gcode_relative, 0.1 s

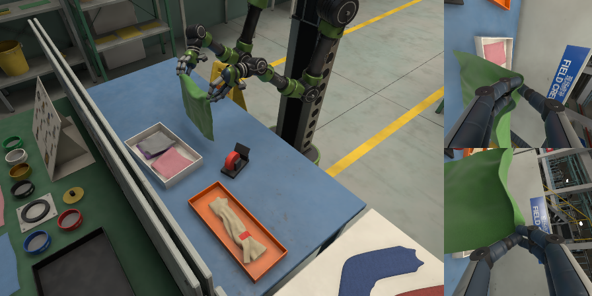R 642 -109 285, 81 57 -11, 14 0 99, 0, tips 0 -2 142, 12 5 145, -12 5 145. L 642 113 286, 85 -7 -52, 52 7 85, 0, tips 0 5 146, 12 -3 147, -12 -4 147. Base. Camera 1140 888 944, -40 -57 -72, -80 60 -3

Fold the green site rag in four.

T1 G91 G1 X-0.5 Y0.0 Z-3.0 A0.2 B0.4 C-0.1 S0.0
T2 G91 G1 X-0.5 Y0.0 Z-2.9
